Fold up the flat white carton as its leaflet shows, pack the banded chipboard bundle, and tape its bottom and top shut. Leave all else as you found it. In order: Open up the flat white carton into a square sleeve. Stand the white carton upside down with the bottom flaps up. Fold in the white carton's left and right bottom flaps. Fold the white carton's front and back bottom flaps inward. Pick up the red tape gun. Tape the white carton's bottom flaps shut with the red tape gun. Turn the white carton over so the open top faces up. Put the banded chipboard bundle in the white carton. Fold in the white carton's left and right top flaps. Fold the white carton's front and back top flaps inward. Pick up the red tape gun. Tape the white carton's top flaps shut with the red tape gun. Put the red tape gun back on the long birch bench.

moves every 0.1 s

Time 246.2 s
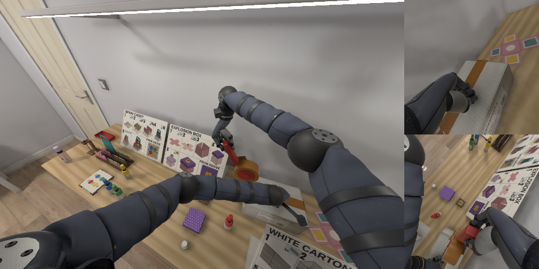C539 R528604355552576462428563528016t515528625i522559625m504560625r488551620l473555609e559552301 L586663321504600501418504443000t513451622i521452624m504452624r488449622l473447609e486600308

R507497500499500498500
R513495498
R518493496e523492497
R521495495500500500500e528492496 Le500502498
R522500495500500501500e527497494
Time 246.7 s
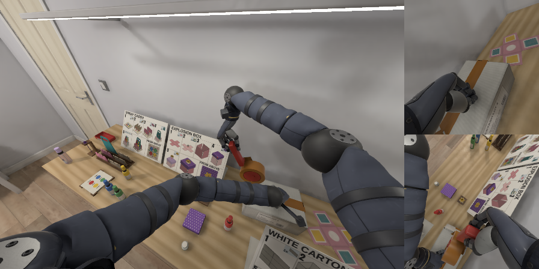C539 R535603353552577462428563528016t515528624i522559625m504560625r488551620l473555609e569551300 L587665322504600501418504443000t513451622i521452624m504452624r488449622l473447609e486601307

R519504495500500504500e528503493
R514505498502500507500e529504491
R508508499504500510500e529508490
R502506501505500514500t507538483i498482493r501499500e528510490
R500507502505500517500e528514489
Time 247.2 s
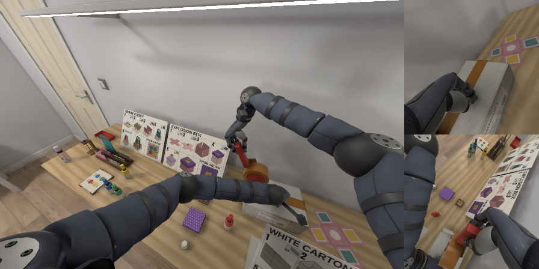C539 R539603351538586468418548531016t516529624i521560625m504560625r488551620l473555609e584553296 L587663322504600501418504443000t513451621i521451624m504451624r488449622l473447609e486600308

R500509503506500518500e528515488
R499509503505501516500t503534485i499478491 L498511503
R499509503504500512500t500531486i500475489
R500508504502500508500t496529487i501472488
R500507503
